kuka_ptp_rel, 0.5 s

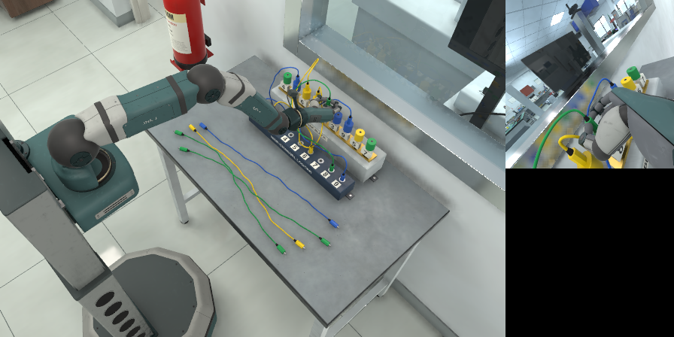R joints 14 80 68 -43 89, 836 -153 983, 89 40 -21, 38 -91 -14, 0, tips 18 37 105, 19 58 108, 6 45 64. Torso joints 805. Base. Camera -70 -766 2125, 38 42 -82, 73 -68 -1

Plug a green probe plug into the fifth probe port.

PTP_REL {A1 -0.13, A2 2.48, A3 -2.24, A4 -0.18, A5 0.02}
SET_middle({middle_x 0.0, middle_y 0.5, middle_z -1.1})
